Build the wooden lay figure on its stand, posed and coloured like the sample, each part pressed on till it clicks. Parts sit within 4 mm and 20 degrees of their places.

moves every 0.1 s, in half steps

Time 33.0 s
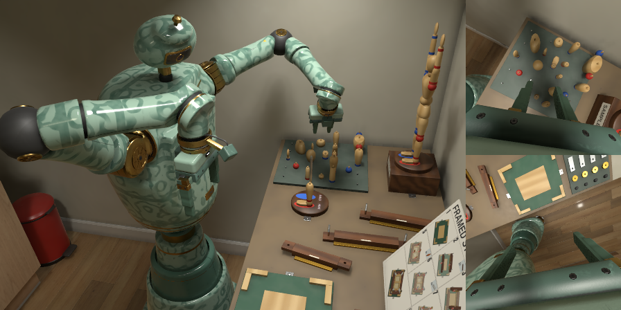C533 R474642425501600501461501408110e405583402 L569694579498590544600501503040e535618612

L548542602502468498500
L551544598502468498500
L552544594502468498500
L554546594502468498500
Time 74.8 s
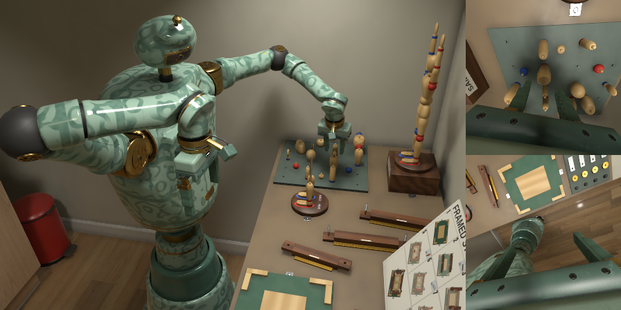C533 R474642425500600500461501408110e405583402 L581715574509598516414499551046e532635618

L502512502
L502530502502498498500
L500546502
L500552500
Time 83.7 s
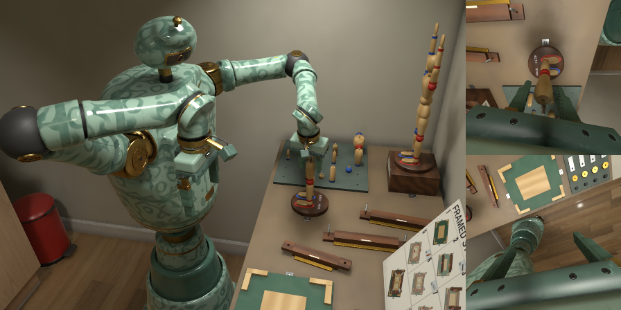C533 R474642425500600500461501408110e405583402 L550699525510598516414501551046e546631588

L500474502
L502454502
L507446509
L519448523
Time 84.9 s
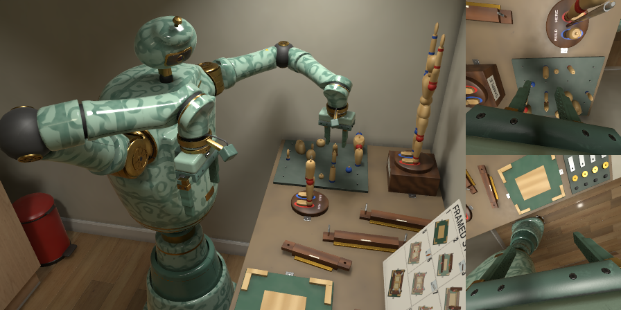C533 R474642425501600501461501408110e405583402 L578695554505600508414500551046e537629610

L570552566494500503500e495518509
L568552564494500503500
L568552564496500501500
L570550566496500501500
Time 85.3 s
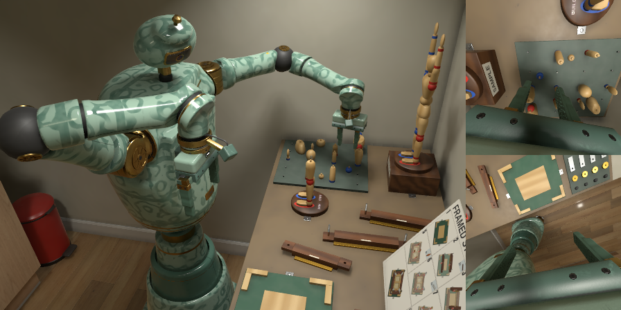C533 R474642425501600501461501408110e405583402 L592706568502600504414499551046e536634611

L572546566494500503500
L566542564494500503500
L557536554
L541524540498500500500
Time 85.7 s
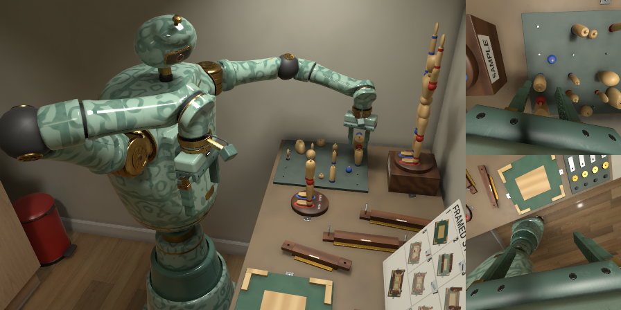C533 R474642425501600500461501408110e405583402 L605714580499600500414499551046e539639605

L522512519
hold
hold
L500516500500500498500
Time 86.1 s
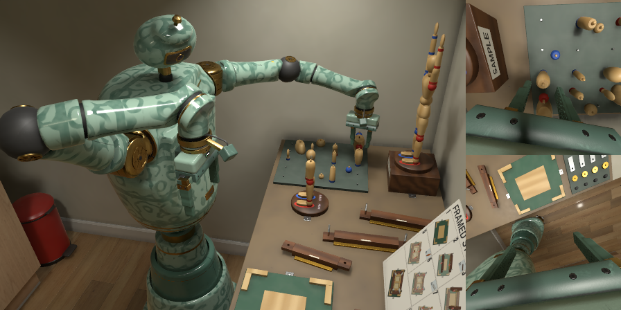C533 R474642425500600500461501408110e405583402 L607715582499600500414499551046e540641603

L502536500
L500550500500500498500
L498552498
L498544500
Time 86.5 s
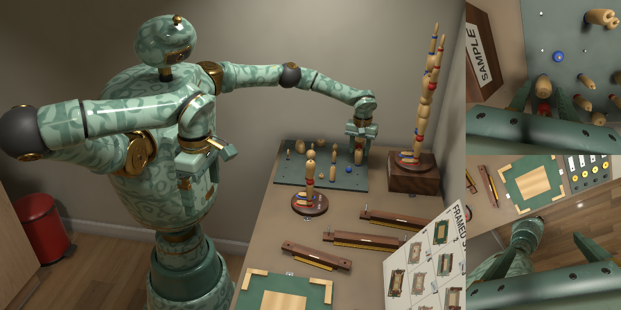C533 R474642425500600500461501408110e405583402 L607725582500600500414500551046e541646601

L500532500
L500518500
hold
hold
hold
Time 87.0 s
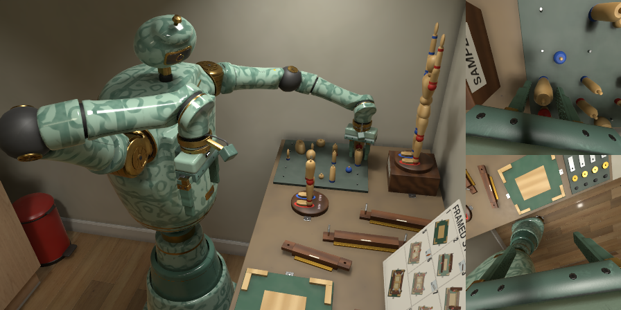C533 R474642425500600500461501408110e405583402 L607729582500600500414500551046e541648599

hold
L500498500500500500460
L500498500500500500460
L500498500500500500462
hold
L498496500
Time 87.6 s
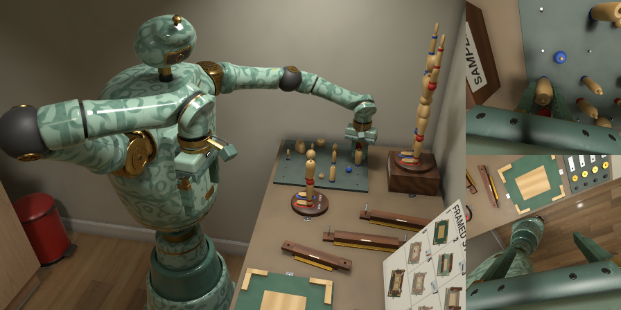C533 R474642425500600500461501408110e405583402 L607729582500600500414500551030e541648598

L498474500
L500452500
L498446498
L491454493
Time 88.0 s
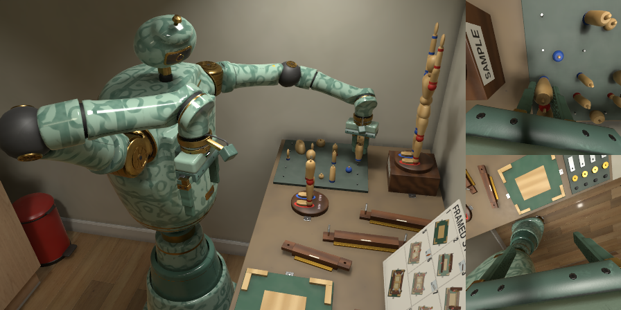C533 R474642425500600500461501408110e405583402 L607721582500600500414500551030e540644602

L473474476
L457492460
L448502452
L453502457
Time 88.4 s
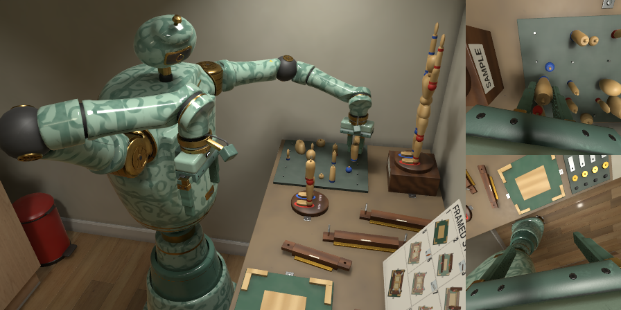C533 R474642425500600501461501408110e405583402 L599718575501600500414500551030e538641608

L471502474
hold
L498500500
hold
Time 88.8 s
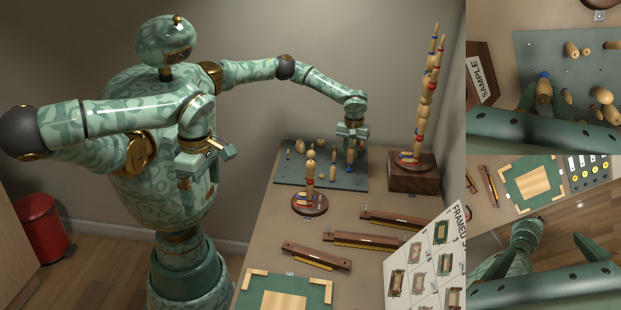C533 R474642425500600500461501408110e405583402 L596719572500600500414500551030e537641609

L498500500
L498508500
L496518501498500498500
L498522502
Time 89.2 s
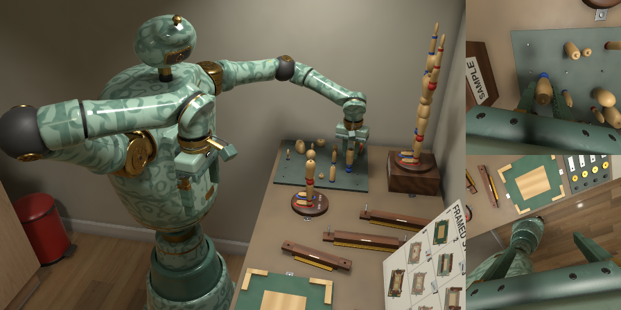C533 R474642425500600501461501408110e405583402 L595721572501600500414501551030e537642609

L498520502
L500516500
L500516500
L500512500
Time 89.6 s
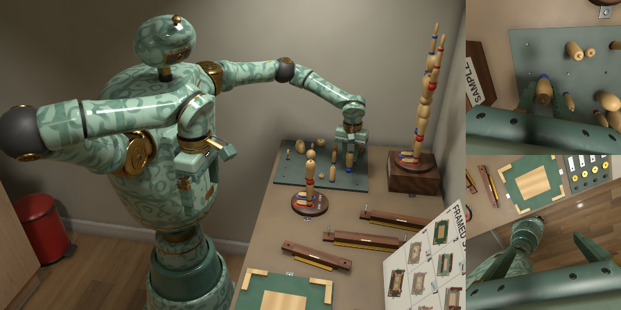C533 R474642425501600501461501408110e405583402 L595724572501600499414501551030e537644608

L498516500
hold
hold
L498492500
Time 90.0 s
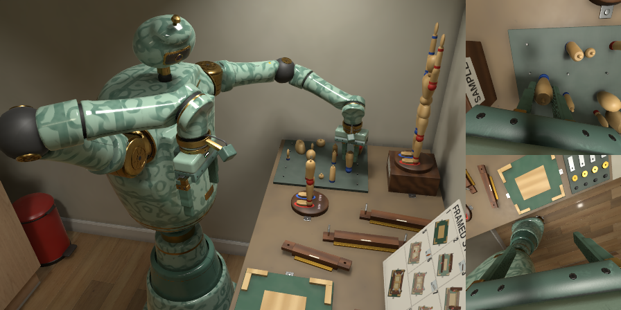C533 R474642425501600501461501408110e405583402 L595724572502600500414502551030e537644608

L497468495
L484442482
L466428465
L453428449
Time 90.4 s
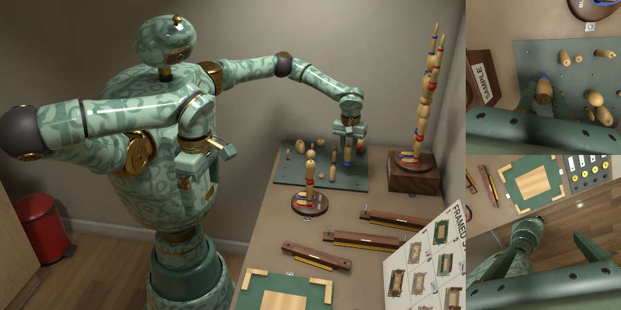C533 R474642425500600500461501408110e405583402 L591712567502600499414502551030e536639611

L443436442e501466504
L436446437502500502500
L428454436
L420460434
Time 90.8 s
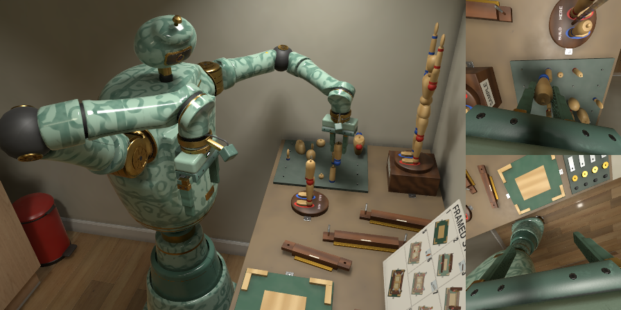C533 R474642425500600500461501408110e405583402 L577702554502600501414501551030e536633613

L418466436500500502500
L416470436
L420472436499500504500
L431476446
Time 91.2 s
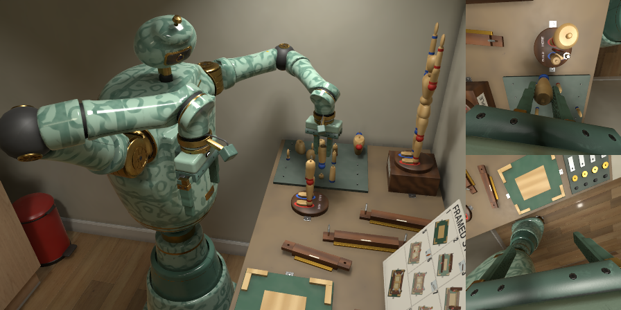C533 R474642425500600500461501408110e405583402 L561696541501600500414501550030e537632610

L445480458
L469490477
hold
L498500500
hold
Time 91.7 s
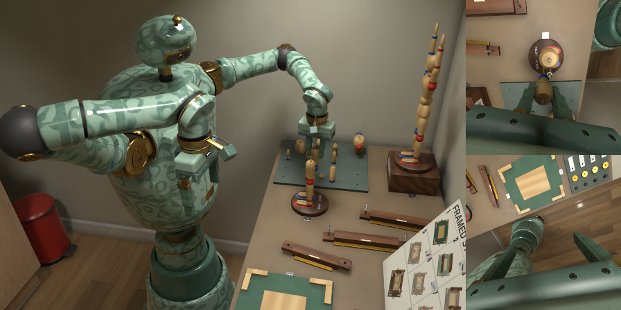C533 R474642425500600500461501408110e405583402 L556694537500600500414500550030e539631608

L498500500
L491504495
L483510492498500498500
L483512492
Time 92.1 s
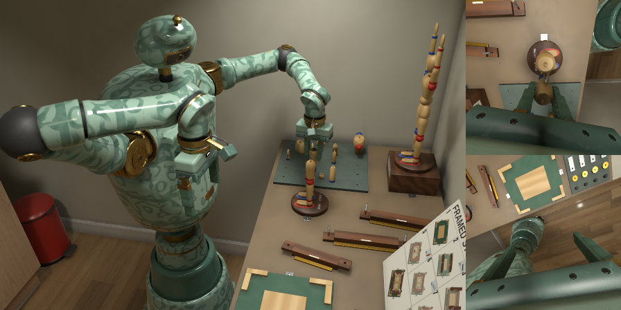C533 R474642425500600501461501408110e405583402 L553696536501600500414501550030e539632607

L489512494498500500500
L494512497
L498516500
L500516502
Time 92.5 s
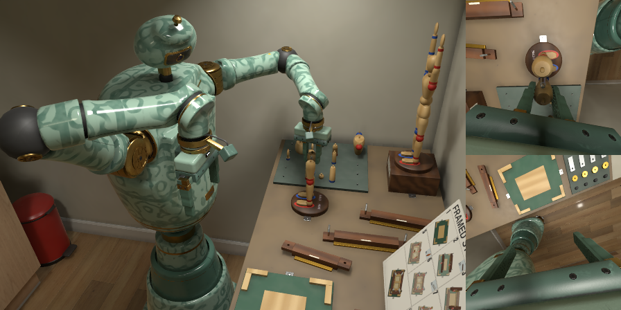C533 R474642425500600500461501408110e405583402 L552698535501600499414501550030e539633607

L500516502
L500514502
L500518502
L500510502500500500500
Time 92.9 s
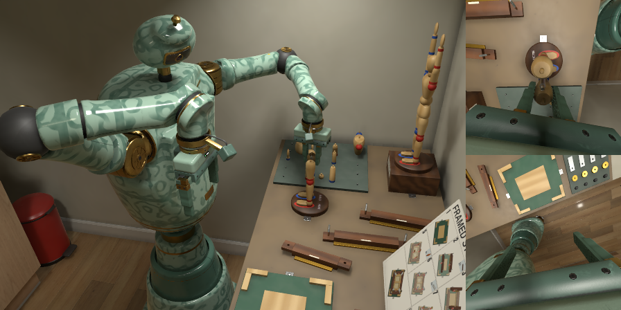C533 R474642425501600500461501408110e405583402 L552699536501600499414502550030e539634607

L500504502
hold
hold
hold
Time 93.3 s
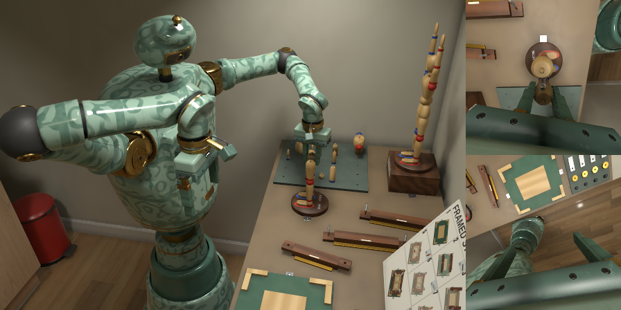C533 R474642425500600501461501408110e405583402 L552699536501600499414502550030e539634607

L500498500500500500500
hold
hold
hold
L498500500500500500523
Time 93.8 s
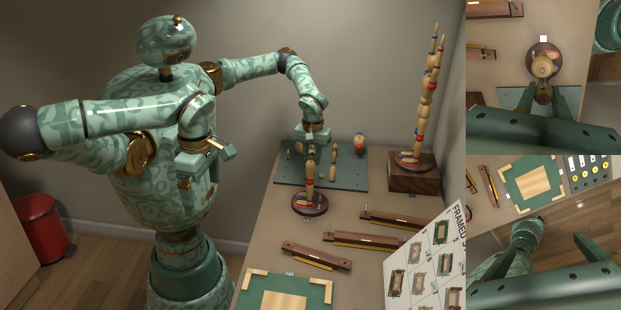C533 R474642425500600500461501408110e405583402 L552699536501600499414501550030e539634607

hold
hold
hold
L500498502
L500482500
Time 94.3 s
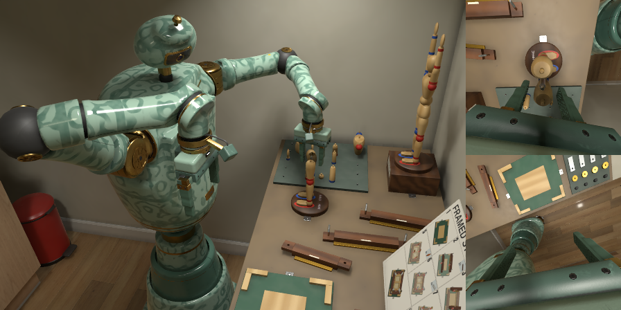C533 R474642425500600500461501408110e405583402 L552699536501600499414501550053e539634607

L500460500
L501450506
L506456515
L515476536500506500500
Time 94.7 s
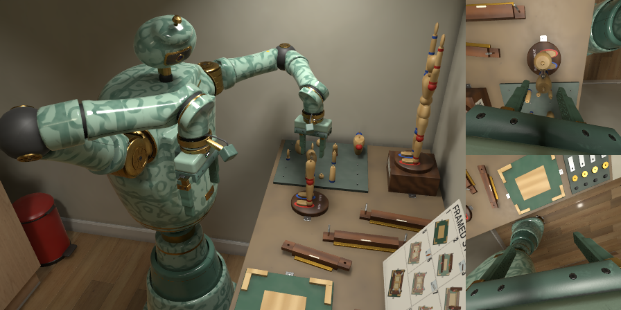C533 R474642425500600501461501408110e405583402 L553691537501600499414502550053e538630609

L526496562498514502500
L533516581493532505500
L538528590491550509500
L535534594488562512500
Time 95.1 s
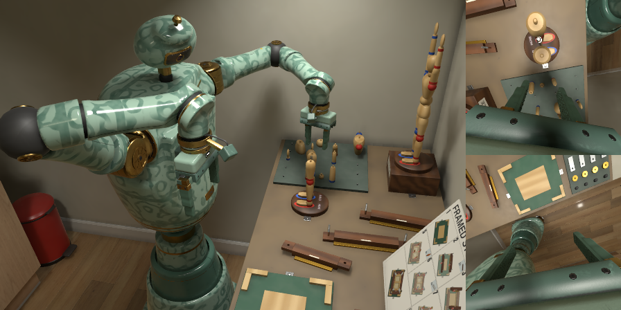C533 R474642425501600501461501408110e405583402 L560693552496600495426501567053e530631620

L533536593490564513500
L531540593492564513500
L529542597494566515500
L525544598496566516500
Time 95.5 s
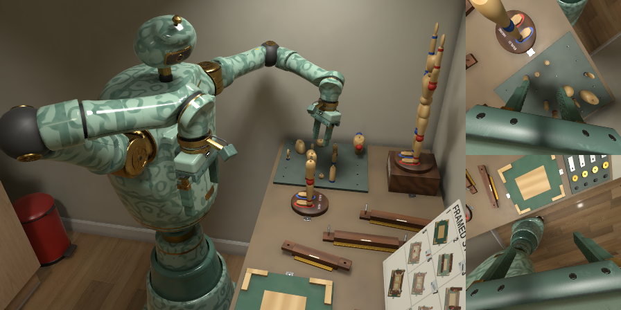C533 R474642425501600501461501408110e405583402 L566701571482598493464500593053e525633626

L521544598496566516500
L519546599500566516500e516502484
L519546599502566516500e521502477
L520546600504566517500e524504471
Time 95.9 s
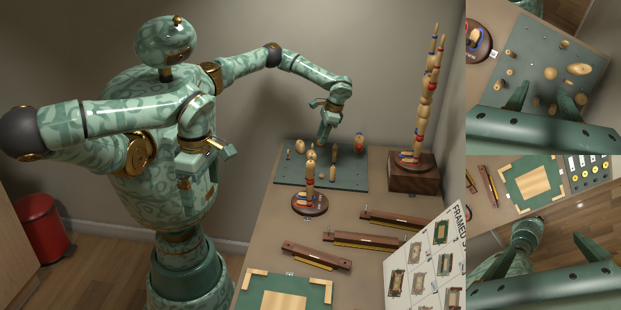C533 R474642425500600500461501408110e405583402 L570710589470595501503500600053e528634623

L522548602506566515500
L522548602510566516500
L522546602510566514500
L522540590511558512500
